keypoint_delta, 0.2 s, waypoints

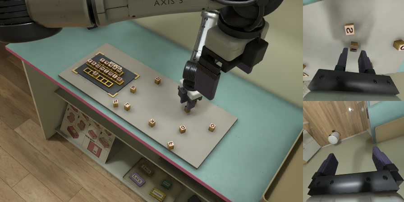R 152 394 430, 0 100 0, 74 0 67, 94. L 210 1014 930, 0 100 0, 51 0 -86, 31. Base. Camera 1082, 4 74 68, 100 -6 0

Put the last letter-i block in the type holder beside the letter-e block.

R500500500 L500502500500500500500500500
